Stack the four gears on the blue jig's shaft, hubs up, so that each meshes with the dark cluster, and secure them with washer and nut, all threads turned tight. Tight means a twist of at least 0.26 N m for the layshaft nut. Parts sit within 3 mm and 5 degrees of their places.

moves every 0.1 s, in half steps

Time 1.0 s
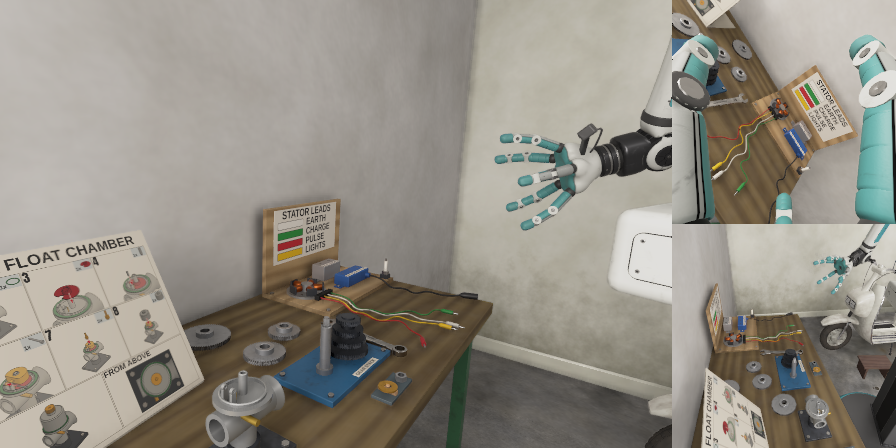C510 R590513451406531517521509597158t500410647i585472647m553573647r447573647l415472647e635405391

R502498499
B504501500
B513505500
B524511500
R492502503 B535516500
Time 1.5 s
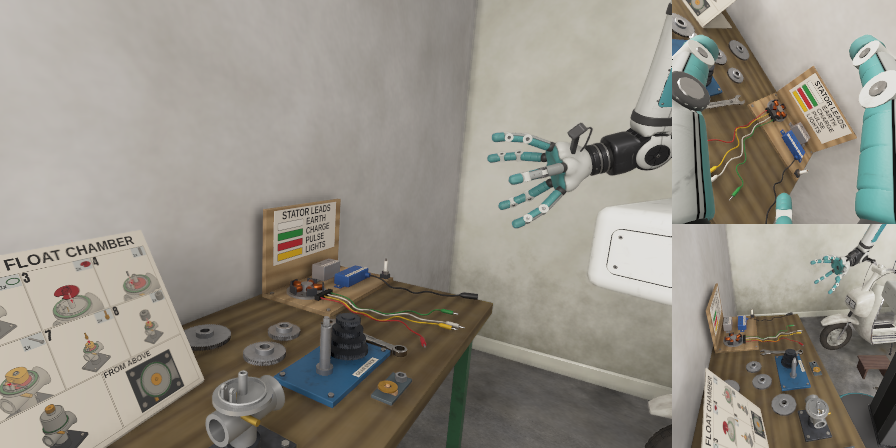C510 R584513454406530518521509597158t500410647i585472647m553573647r447573647l415472647e630405394

B543518501
B546519501
B545519500
B540517500
B532514500
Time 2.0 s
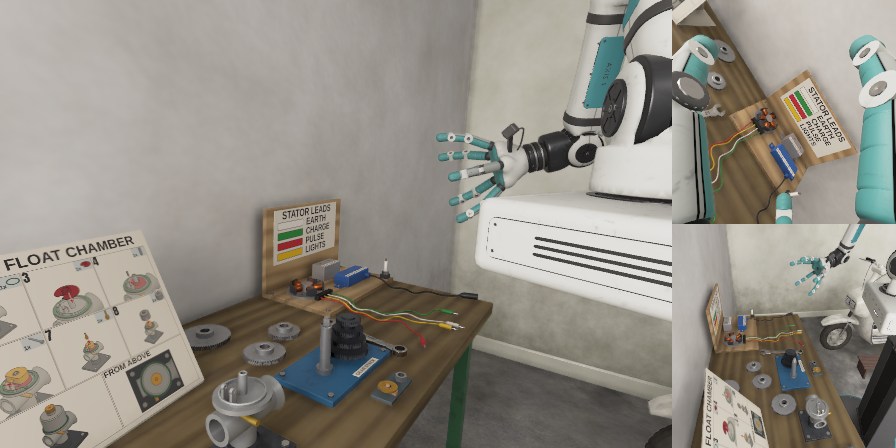C510 R561513467406531517521510597158t500410647i585472647m553573647r447573647l415472647e608405406

B521509500
hold
hold
hold
hold
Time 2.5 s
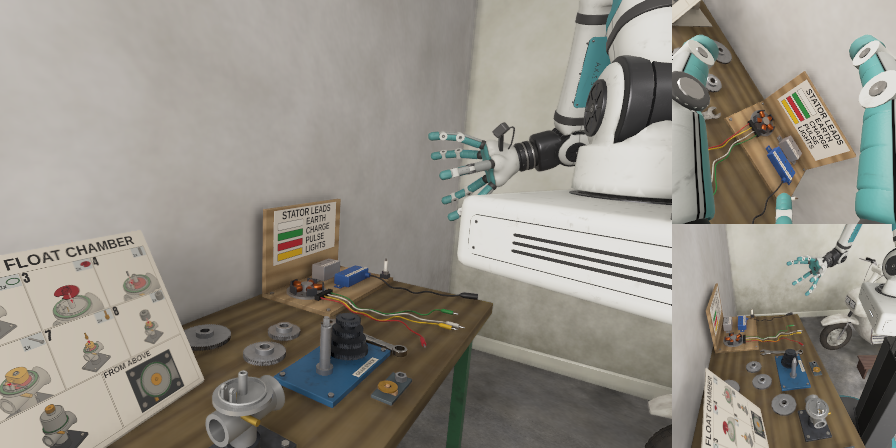C510 R559513468406530517521509597158t500410647i585472647m553573647r447573647l415472647e603405409

hold
hold
hold
hold
hold
R486506497504494495500t500503500i497501500m498497500r502497500l503501500
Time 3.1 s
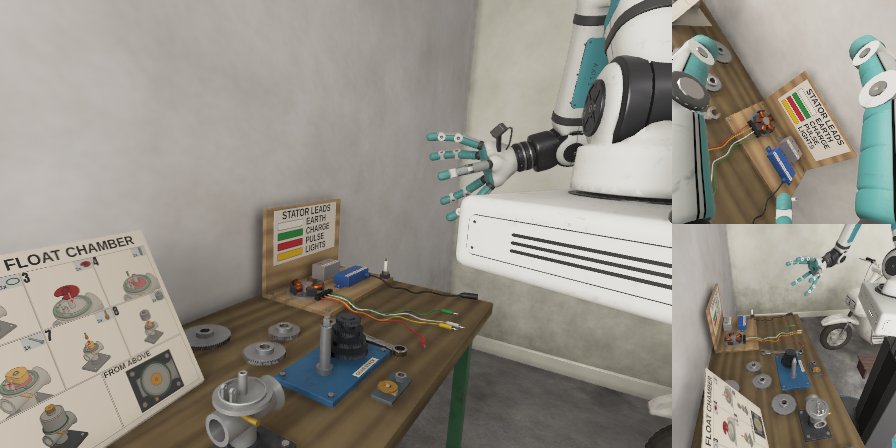C510 R558513468406531517521510597158t500410647i585472647m553573647r447573647l415472647e603405409

R472514497509486489500t500507500i493502500m496494500r504494500l507502500
R458520494513480484500t500510500i491503500m494492500r506492500l509503500
R451524494514476481500t500511500i490503500m494492500r506492500l510503500
R445526493514474478500t500509500i490503500m494492500r506492500l510503500
R445528493514474478500t500506500i490503500m494492500r506492500l510503500
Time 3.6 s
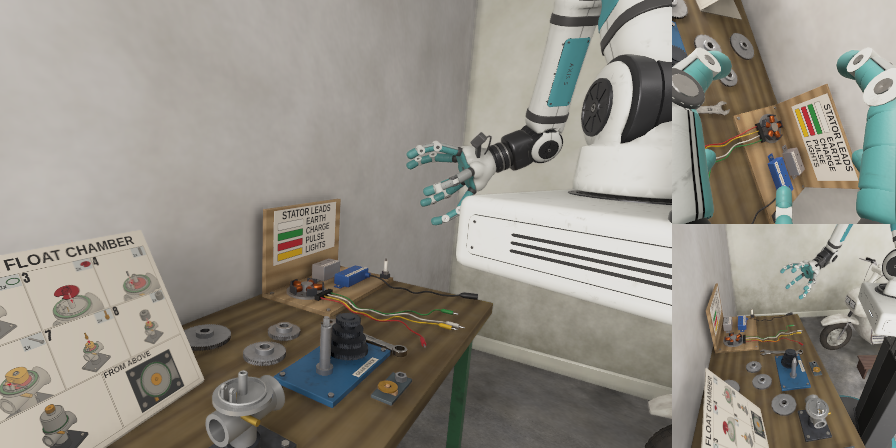C510 R547519467410543504503497600137t500424647i573476647m545562647r455562647l427476647e597406411

R447528492516474477500t500505500i490504500m494491500r506491500l510504500
R447526492516474477500t500505500i490504500m494491500r506491500l510504500
R445526493516474480500t500506500i490504500m494491500r506491500l510504500
R445526493516474480500t500507500i489503500m493491500r507491500l511503500
R448526494514474478500t500508500i489503500m493491500r507491500l511503500
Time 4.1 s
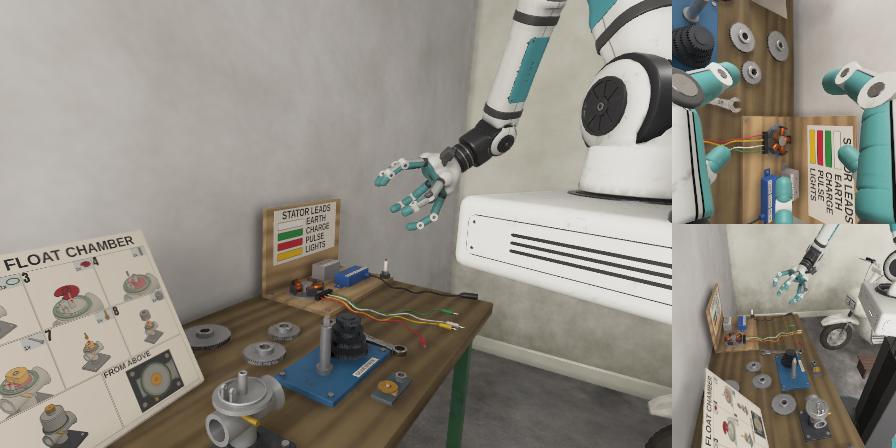C510 R532527465421560491477484596110t500433647i558482647m536549647r464549647l442482647e588406412

R447526492516474477500t500509500i489503500m493491500r507491500l511503500
R447526492517474479500t500509500i489504500m493491500r507491500l511504500
R447526492516474480500t500509500i489504500m493491500r507491500l511504500
R447526492516474480500t500509500i489504500m493490500r507490500l511504500
R445526493516474480500t500509500i489504500m493490500r507490500l511504500
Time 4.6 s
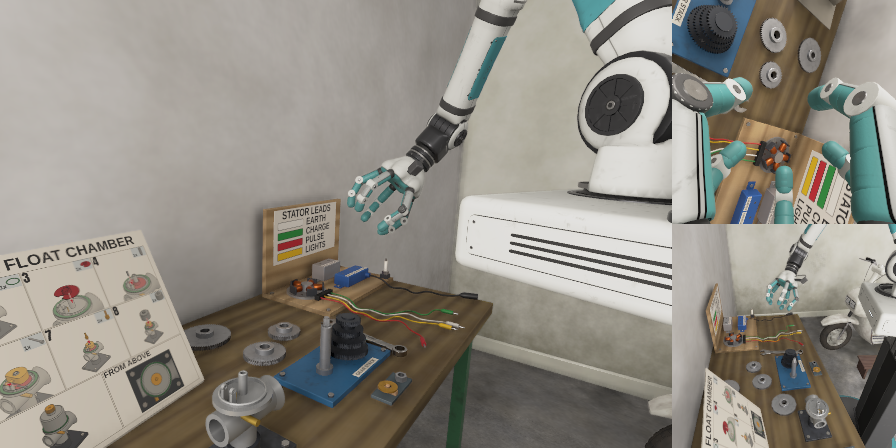C510 R518535463438576483451478584078t500446647i542487647m526536647r474536647l458487647e578408413

R447526492516474477500t500510500i489503500m493490500r507490500l511503500
R446528490516474477500t500511500i494502500m497495500r503495500l506502500
R446526490516474480500t500511499i495501499m497496499r503496499l505501499
R447526492516474480500t500511499
R447526492516474480500t500504499i493502498m495494498r505494498l507502498
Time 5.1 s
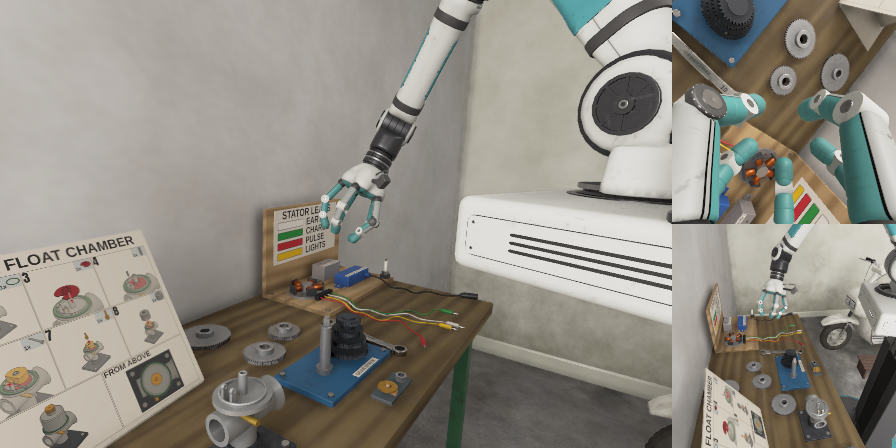C510 R503544461459589482428480566053t500463646i531490647m519527647r481527647l469490647e566412414

R447528492516474480500t500512495i480507491m488483491r512483491l520507491
R447528492517474479500t500501500i501500500m500501500r500501500l499500500
R446526490517474479500t500501500i500500501m501500500r499500500l500500501
R446526490516474480500t500498503i511496505m507509505r493509505l489496505
R447528492516474480500i506498502l494498502
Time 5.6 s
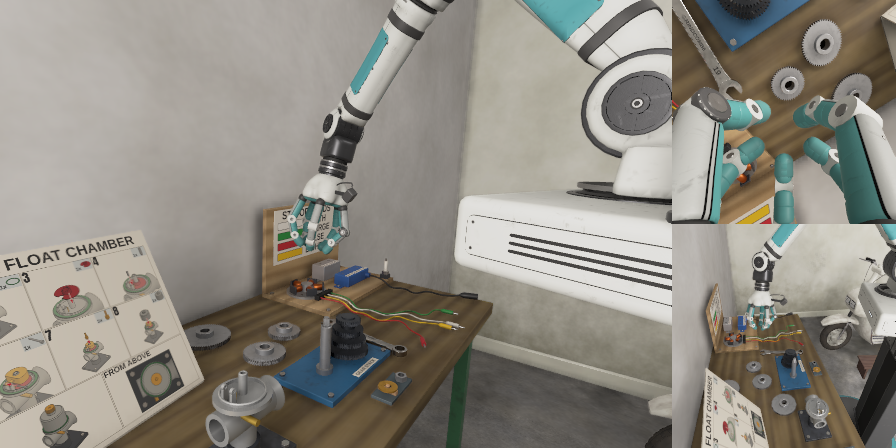C510 R489552459481597489411487544042t500467646i526491646m516522645r484522645l474491646e552419414

R447528492516474480500
R448526491516474480500m501502500r499502500
R457522493514478481500
R468516495510484486500
R483508497506492494500
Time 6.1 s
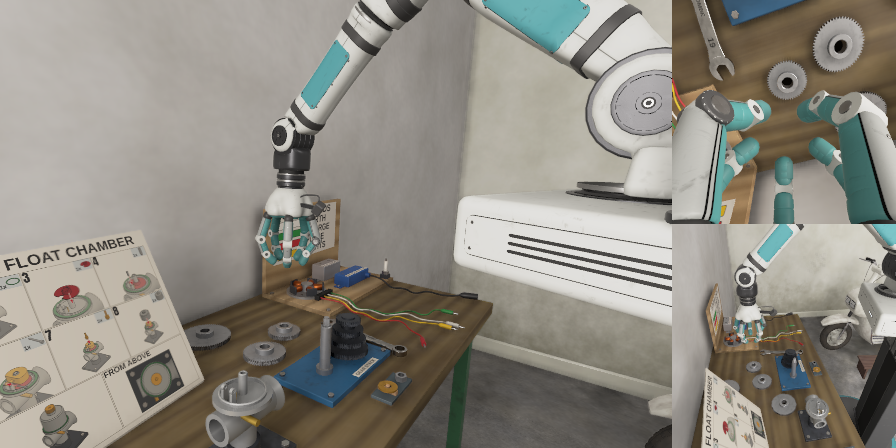C510 R476559458499600499403500523048t500468647i531490646m519526646r481526646l469490646e538428413

hold
hold
R504498499500500500500
hold
R502500499500498500500
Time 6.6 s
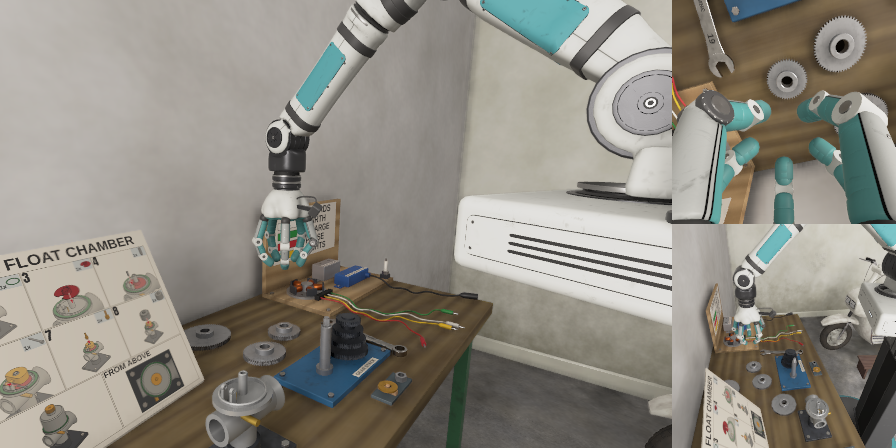C510 R476559458500600500402500522048t500468647i531490646m519526646r481526646l469490646e537429412

R503512498500490500500
R505526497500480500500
R504536495500472500500
R503540493501468502500
R504542492501466502500
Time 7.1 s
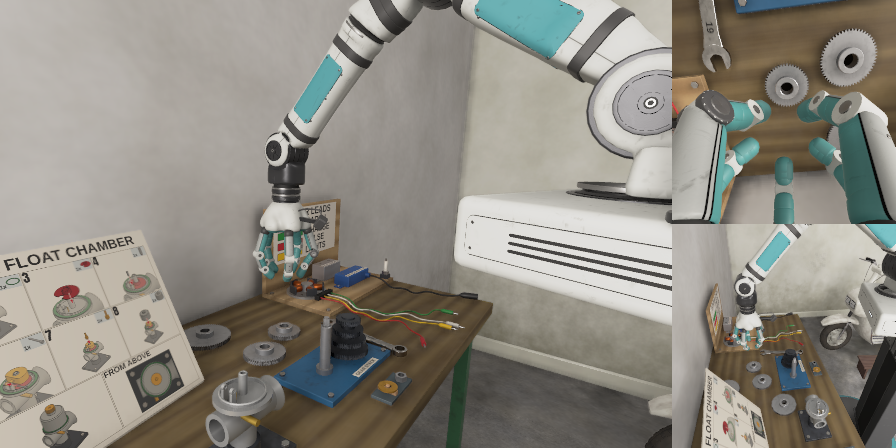C510 R476567457500600500400500503048t500468647i531490646m519526646r481526646l469490646e535432414

R506542494500468500500
R506542494500468500500
R504540495501468502500
R506538494500470500500
R504532495500474500500
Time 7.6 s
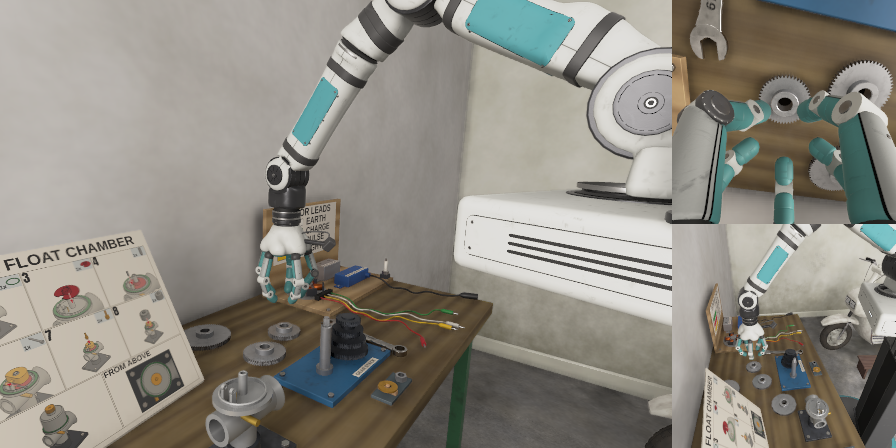C510 R476578455500600500404500473048t500468647i531490646m519526646r481526646l469490646e531438416

R502518496
hold
hold
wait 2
R504498499
R506496501
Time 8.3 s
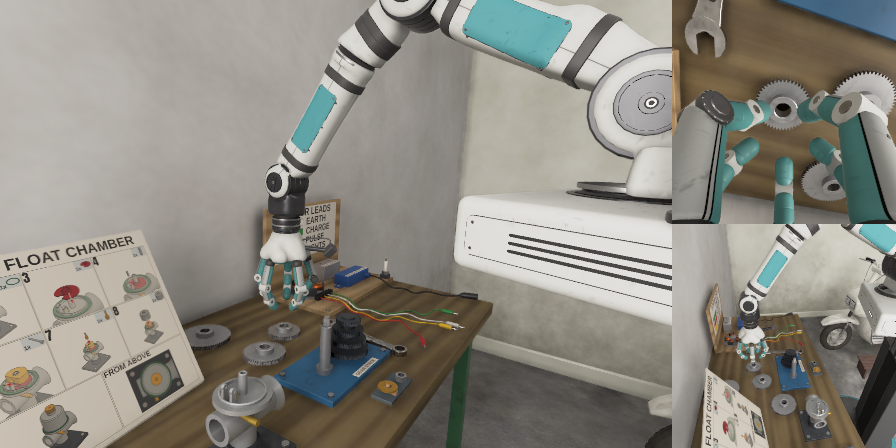C510 R476581455500600500405500468048t500468647i531490646m519526646r481526646l469490646e530440416

hold
R504496499
R503498498500498500500
hold
R503500501
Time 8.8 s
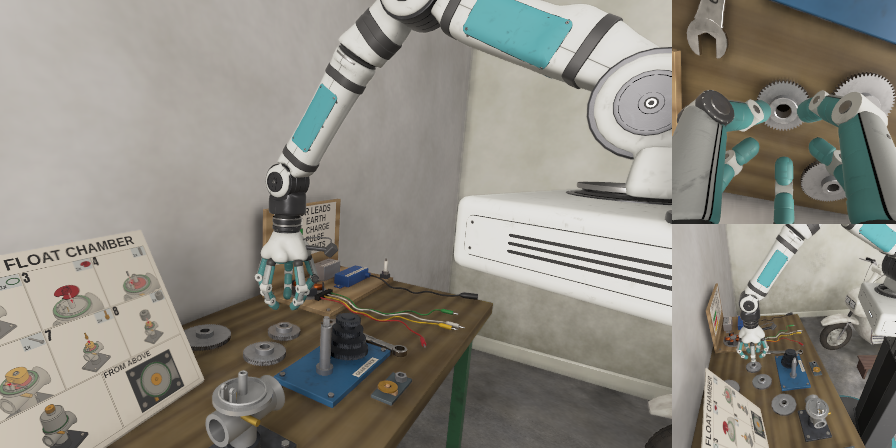C510 R477580455500600500406500467048t500468647i531490646m519526646r481526646l469490646e530440416

R503510501
R503524501
R500540500
R500548500
R500544500
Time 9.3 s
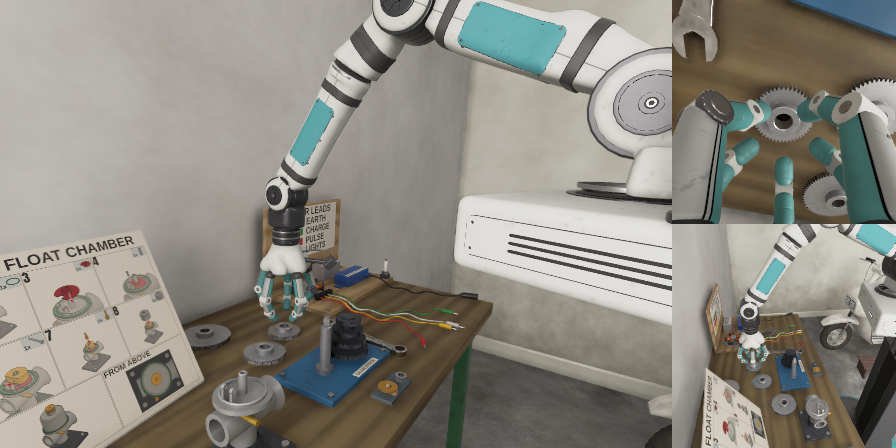C510 R476588455501600500406501467048t500468647i531490646m519526646r481526646l469490646e528446418

R503534501
R503522501
R504516499
hold
hold
